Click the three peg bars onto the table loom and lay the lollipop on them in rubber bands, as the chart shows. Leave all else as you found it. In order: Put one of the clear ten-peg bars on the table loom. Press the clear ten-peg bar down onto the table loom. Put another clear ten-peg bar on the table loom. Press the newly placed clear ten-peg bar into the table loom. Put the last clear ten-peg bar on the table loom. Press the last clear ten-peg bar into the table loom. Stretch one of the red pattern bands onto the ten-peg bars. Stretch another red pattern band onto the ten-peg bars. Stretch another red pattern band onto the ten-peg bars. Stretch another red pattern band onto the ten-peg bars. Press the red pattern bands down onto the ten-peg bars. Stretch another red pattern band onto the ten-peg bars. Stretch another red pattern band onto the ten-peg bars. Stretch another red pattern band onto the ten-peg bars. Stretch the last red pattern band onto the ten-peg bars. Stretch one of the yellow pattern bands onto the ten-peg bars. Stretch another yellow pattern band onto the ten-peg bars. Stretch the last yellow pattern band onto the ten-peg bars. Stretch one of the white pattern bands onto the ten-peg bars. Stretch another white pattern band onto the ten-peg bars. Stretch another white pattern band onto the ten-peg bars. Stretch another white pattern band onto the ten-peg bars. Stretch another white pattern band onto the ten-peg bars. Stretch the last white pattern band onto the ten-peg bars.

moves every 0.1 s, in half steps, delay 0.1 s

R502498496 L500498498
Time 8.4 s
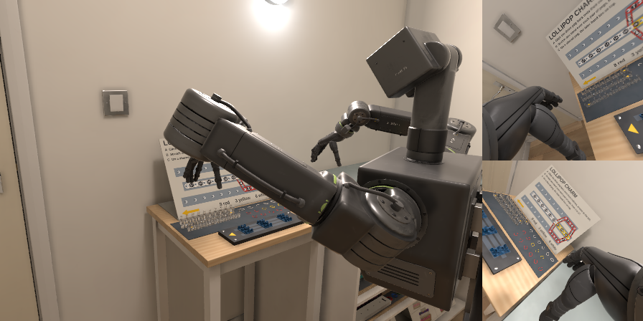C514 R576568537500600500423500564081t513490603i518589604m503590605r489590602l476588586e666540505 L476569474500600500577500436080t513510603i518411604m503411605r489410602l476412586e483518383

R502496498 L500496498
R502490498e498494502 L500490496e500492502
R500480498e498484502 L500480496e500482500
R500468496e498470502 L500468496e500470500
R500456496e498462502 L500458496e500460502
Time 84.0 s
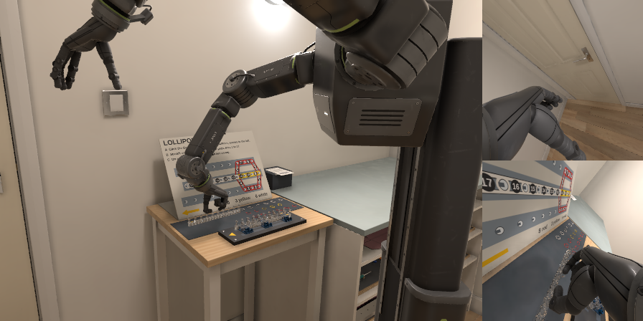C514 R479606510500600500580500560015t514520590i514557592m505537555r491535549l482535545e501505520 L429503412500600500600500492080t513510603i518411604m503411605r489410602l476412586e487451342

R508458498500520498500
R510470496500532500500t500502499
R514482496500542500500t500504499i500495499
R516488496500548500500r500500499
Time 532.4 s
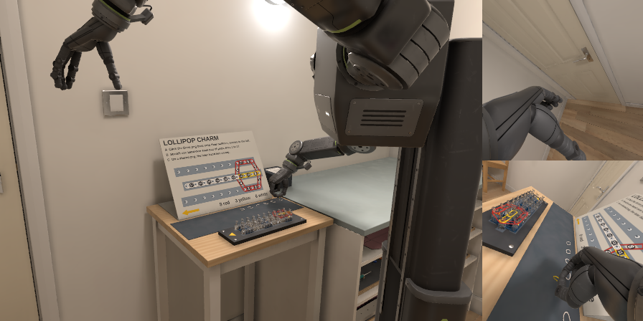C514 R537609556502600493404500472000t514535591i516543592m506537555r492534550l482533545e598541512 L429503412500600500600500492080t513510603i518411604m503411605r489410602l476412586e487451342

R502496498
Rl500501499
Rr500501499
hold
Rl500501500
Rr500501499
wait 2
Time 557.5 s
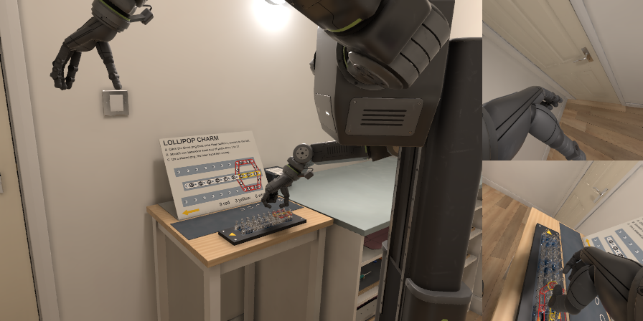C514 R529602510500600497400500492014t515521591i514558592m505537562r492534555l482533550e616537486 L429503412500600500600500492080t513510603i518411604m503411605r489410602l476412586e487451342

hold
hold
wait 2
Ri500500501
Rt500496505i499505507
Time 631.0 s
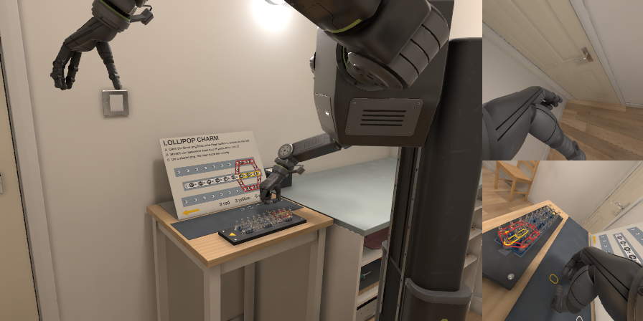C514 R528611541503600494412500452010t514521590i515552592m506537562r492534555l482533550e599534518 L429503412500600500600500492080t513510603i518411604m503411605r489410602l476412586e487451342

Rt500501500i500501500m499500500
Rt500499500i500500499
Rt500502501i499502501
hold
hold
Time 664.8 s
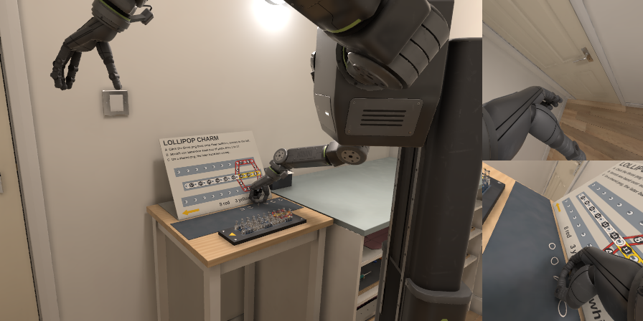C514 R518615554500600493400500506000t515535591i516545592m506536562r492534556l482533550e590549507 L429503412500600500600500492080t513510603i518411604m503411605r489410602l476412586e487451342

Rt500505500
Rt500506499i501495498
Rt501504497i501496497r500500499
Rt502507495i502493495m500500498r500500498l500500498
R502494498t502508494i502492494m500500497r500500497
R502488498l501500498
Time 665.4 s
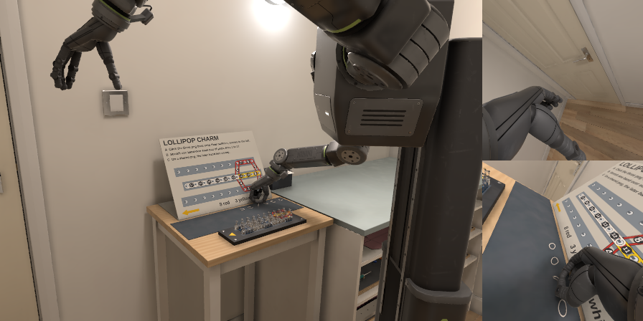C514 R518615554500600493400500506000t515536592i517544593m506536562r492534555l482533550e590549507 L429503412500600500600500492080t513510603i518411604m503411605r489410602l476412586e487451342

R502480498m500500497r500500498l501500498
R502474498t501508495m500500497r500500498e506498498
R502472498r500500498l500500498
R502472498m500500497r500500498l500500498
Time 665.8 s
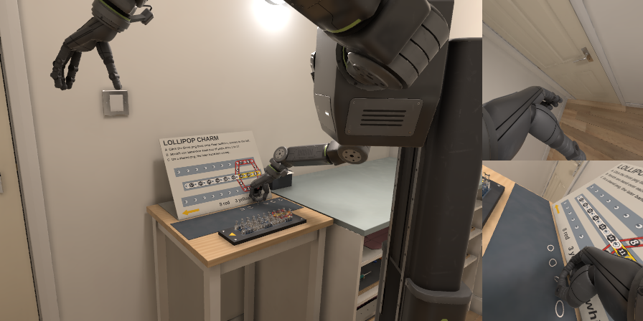C514 R518613554500600493400500506000t514536592i516544593m506536558r492533552l483533547e591548508 L429503412500600500600500492080t513510603i518411604m503411605r489410602l476412586e487451342

R502478500r500500498
R500484500m500500497r500500498l500500498
Rr500500498
Rm500501498l500501498
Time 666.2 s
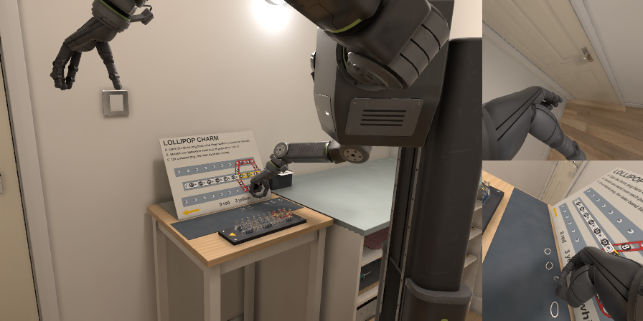C514 R518609554500600493400500506000t514536592i516544593m506536555r492533550l482533545e592548508 L429503412500600500600500492080t513510603i518411604m503411605r489410602l476412586e487451342

R502496498r499501499
hold
Rl500501499
Rm500501500r500501499
hold
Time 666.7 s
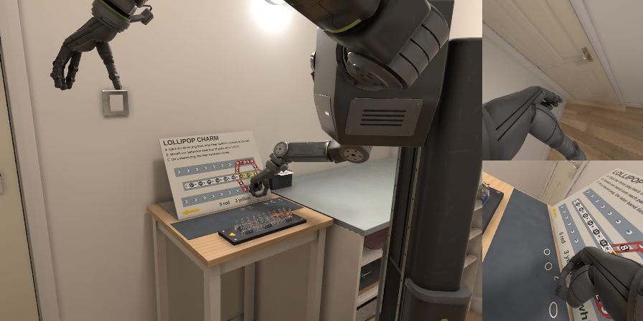C514 R518609554500600493400500506000t514536592i516544593m506537553r491534548l482534543e592547508 L429503412500600500600500492080t513510603i518411604m503411605r489410602l476412586e487451342

Rr500501499l500501500
Rr500501499
hold
Rr500501500
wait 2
R502492492502496500500
R502482484502490500500
R504468472502482502500
R505458460502474502500
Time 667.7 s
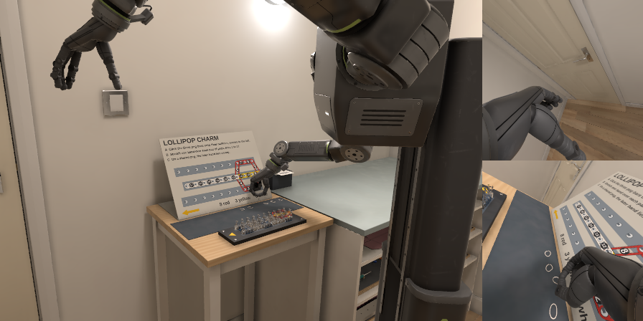C514 R518607553500600494400500503000t514536592i516544593m506538553r492536547l482535543e593547508 L429503412500600500600500492080t513510603i518411604m503411605r489410602l476412586e487451342

R505460448502470502500
R507468438502470500500
R509482422502468500500
R509490406502466502500
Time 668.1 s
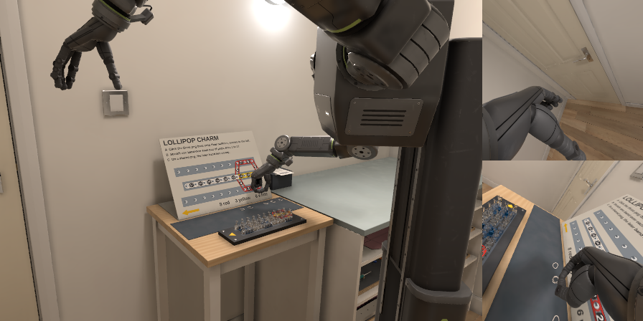C514 R519601545500600496401500486000t514536592i516544593m506538553r492536547l482535543e597545507 L429503412500600500600500492080t513510603i518411604m503411605r489410602l476412586e487451342

R510498386502460502500
R510500374504458502500
R510500372504458502500
R510500380502460502500
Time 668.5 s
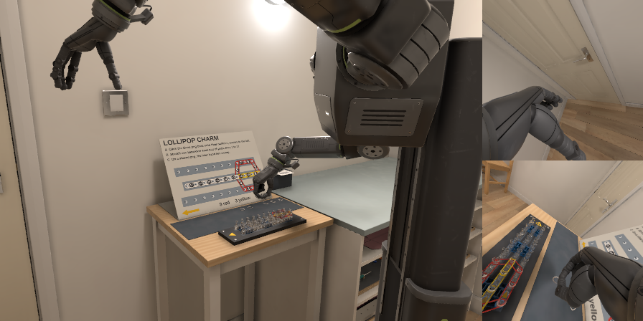C514 R520601529501600498405500468000t514536592i516544593m506538553r492536547l482535543e603543503 L429503412500600500600500492080t513510603i518411604m503411605r489410602l476412586e487451342

R510500398502466502500
R509502416500472500500e512498482
R507508438500478500500e506502484
R505514456500484500500e502506488
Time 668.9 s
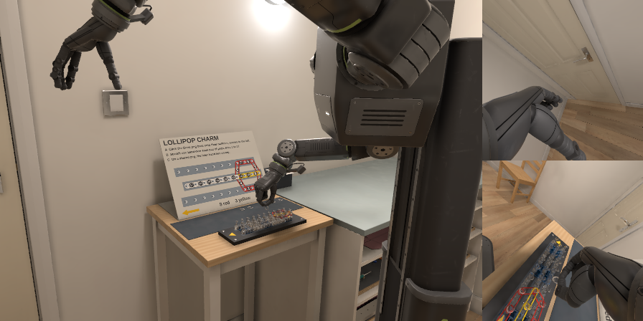C514 R522601510500600500415500448000t514536592i516544593m506538553r492536547l482535543e607542499 L429503412500600500600500492080t513510603i518411604m503411605r489410602l476412586e487451342

R506522474
R506526488
R508522498
R508514504
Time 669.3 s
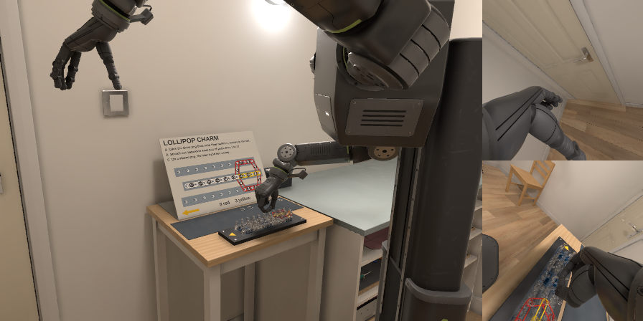C514 R522605506500600500418500443000t514536592i516544593m506538553r492536547l482535543e607543497 L429503412500600500600500492080t513510603i518411604m503411605r489410602l476412586e487451342

R510506504
R510502504
R512502502
R512502500
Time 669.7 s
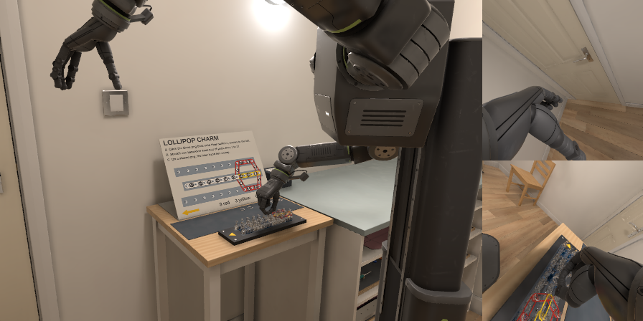C514 R523606507500600500418500443000t514536592i516544593m506538553r492536547l482535543e607543497 L429503412500600500600500492080t513510603i518411604m503411605r489410602l476412586e487451342

R512504498
hold
R504502504
R498500512
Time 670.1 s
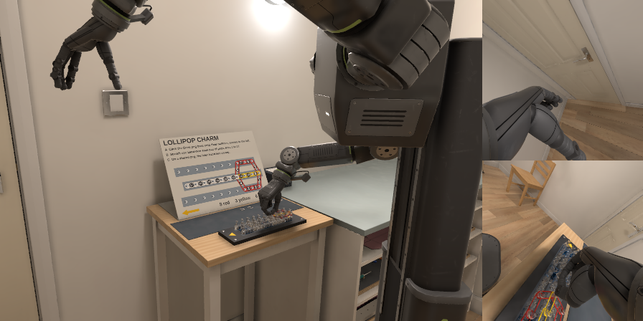C514 R525607507500600500418500443000t514536592i516544593m506538553r492536547l482535543e608542496 L429503412500600500600500492080t513510603i518411604m503411605r489410602l476412586e487451342

R496500516
R498500512
R504500508
R512498504
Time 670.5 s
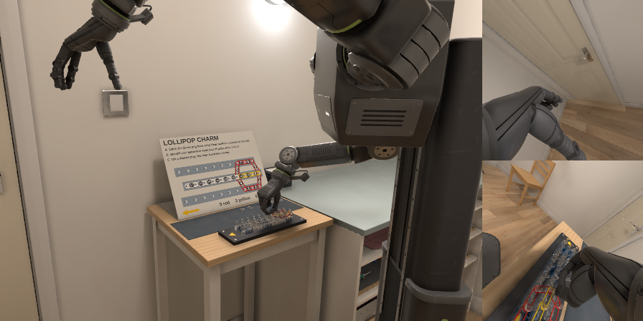C514 R524607509500600500418500443000t514536592i516544593m506538553r492536547l482535543e607542497 L429503412500600500600500492080t513510603i518411604m503411605r489410602l476412586e487451342

R520498502
R524498500
R526500502
R526500506
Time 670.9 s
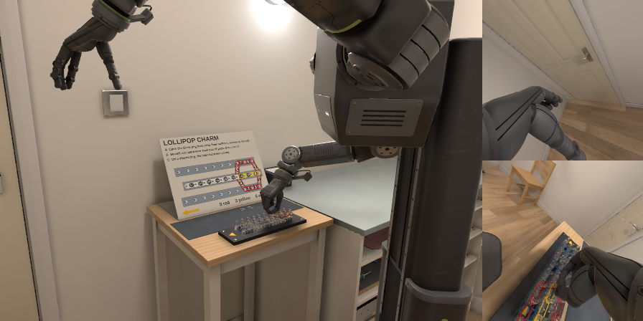C514 R527607509500600500418500443000t514536592i516544593m506538553r492536547l482535543e609541497 L429503412500600500600500492080t513510603i518411604m503411605r489410602l476412586e487451342

R526500508
R526502508
R522502506
R516502504
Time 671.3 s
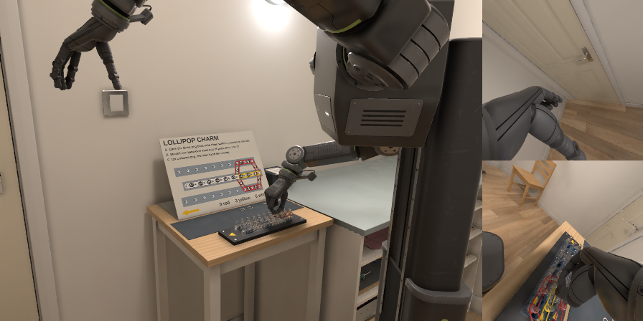C514 R531607511500600500418500443000t514536592i516544592m506538553r492536547l482535543e611539496 L429503412500600500600500492080t513510603i518411604m503411605r489410602l476412586e487451342

R508502506
R502502508
R496502510
R494500514
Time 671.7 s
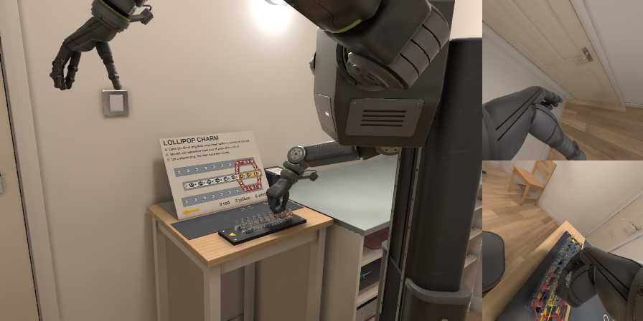C514 R532608511500600500418500443000t514537591i516544592m506538553r492536547l482535543e612538496 L429503412500600500600500492080t513510603i518411604m503411605r489410602l476412586e487451342

R492500516500508500500
R492498516500516500500
R494496514500524500500
R494496510500530500500
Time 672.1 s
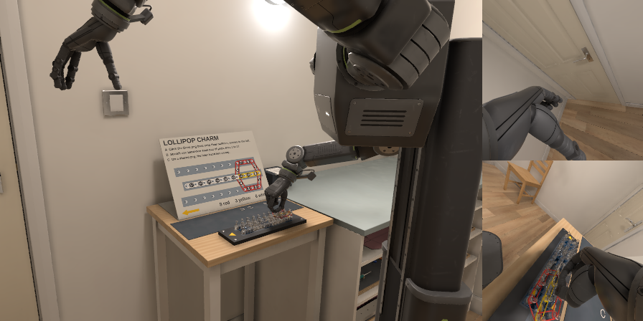C514 R531607514500600500415500448000t514536592i516544592m506538553r492536547l482535543e611539497 L429503412500600500600500492080t513510603i518411604m503411605r489410602l476412586e487451342

R498498504500534502500
R500500496500536502500t501506497i501493497
R502500492502534502500t501505497i501495497m500499501r500500501l500499501
R502502492502528500500m500499503r500499502l501499502
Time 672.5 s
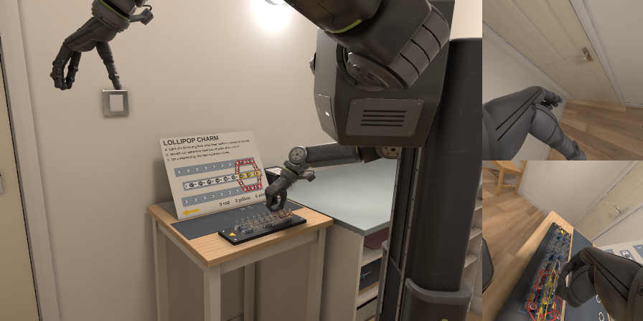C514 R530607514500600500406500465000t514536592i516544593m506538553r492536547l482535543e612540492 L429503412500600500600500492080t513510603i518411604m503411605r489410602l476412586e487451342

R502502494502518500500
R502504496m500500503r500499502l501499502e502500494
R502504498e502496504
Rr500500501
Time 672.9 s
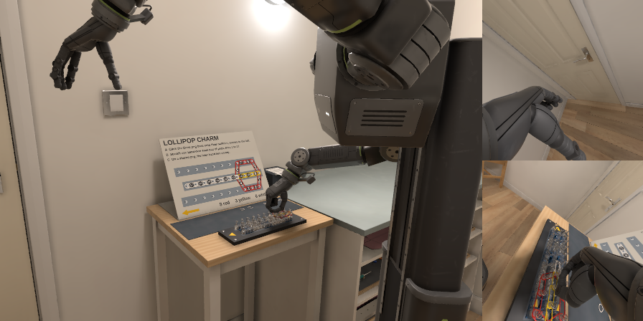C514 R530608513500600501403500475000t514536592i516544592m506537556r492535550l482534545e613541486 L429503412500600500600500492080t513510603i518411604m503411605r489410602l476412586e487451342

hold
Ri501494497
Rt501506497
Rt501506496i501493496m500500499r500500499l500501499
Rt501507496m500500498r500501498
Ri502492496l500501498
Rt502508495i502492495m500500498r500501498
Rm500500498
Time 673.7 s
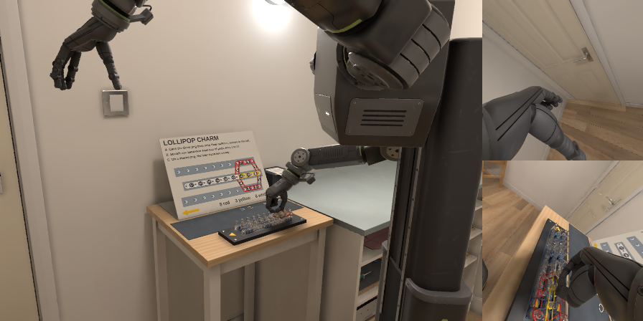C514 R530608513500600501403500475000t514536592i516544592m506537555r492536549l482535544e613541487 L429503412500600500600500492080t513510603i518411604m503411605r489410602l476412586e487451342

Rl500500499
Rr499500499
hold
hold
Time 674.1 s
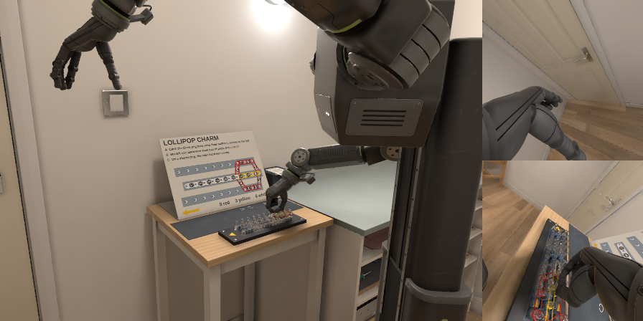C514 R530608513500600501403500475000t514536592i516544592m506537553r491536547l482535543e613541487 L429503412500600500600500492080t513510603i518411604m503411605r489410602l476412586e487451342

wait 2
R500500496500504500500t501506496i501493496
R498500494500508500500t501500498i501499498m499500504r500500502l500500501
R496500490500516500500t501493499i500506499m499501505r501498507l501499505e502504482
R494500486500522500500t500490500i499509500m500499506r500499505l500499504e502506472
R496500484500526500500t500491500i498510501m500500503r500499503
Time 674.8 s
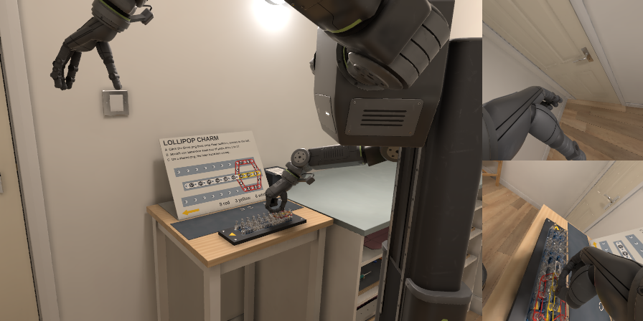C514 R530608513500600500402500479000t515535591i516544591m505537556r491535549l482534544e613541486 L429503412500600500600500492080t513510603i518411604m503411605r489410602l476412586e487451342

R498498480498526500500t500493500i498509501m500500502r500500502l500500501
R502498482500522502500i499504501m500500502l500500501
R504496486500516502500i500501500m500500502
R508496488t500500501i500498500m500500502r500500502l500500501
